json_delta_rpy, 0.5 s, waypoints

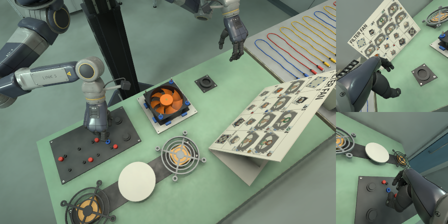R 461 -215 71, 0 1 -100, 83 -55 -1, 11, tips 17 29 106, 17 65 108, 7 43 74, -10 41 66, -21 39 59. L 423 349 146, 1 0 -100, -100 0 -1, 62, tips 15 -8 124, 23 -85 125, 6 -85 125, -10 -40 66, -22 -39 60. Base. Camera 785 -153 680, -40 24 -88, 51 86 0

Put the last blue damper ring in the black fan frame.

{"right": {"position": {"x": 8.5, "y": -30.9, "z": -33.8}, "rotation": {"roll": -0.5, "pitch": -0.3, "yaw": -6.4}, "grip": 0.12, "thumb": {"thumb_x": 0.5, "thumb_y": -0.5, "thumb_z": -0.4}, "index": {"index_x": 0.4, "index_y": 0.3, "index_z": 0.4}, "middle": {"middle_x": 0.0, "middle_y": 0.2, "middle_z": -0.5}, "ring": {"ring_x": -0.1, "ring_y": 0.0, "ring_z": -0.2}, "little": {"little_x": 0.3, "little_y": 0.0, "little_z": 0.0}}, "left": {"position": {"x": 0.1, "y": 0.1, "z": -0.1}, "rotation": {"roll": 0.1, "pitch": 0.0, "yaw": -0.1}, "thumb": {"thumb_x": 0.1, "thumb_y": 0.0, "thumb_z": 0.0}, "index": {"index_x": 0.0, "index_y": 0.1, "index_z": 0.0}, "middle": {"middle_x": 0.0, "middle_y": -0.2, "middle_z": 0.0}, "ring": {"ring_x": -0.1, "ring_y": 0.0, "ring_z": -0.1}, "little": {"little_x": 0.1, "little_y": -0.3, "little_z": -0.6}}}
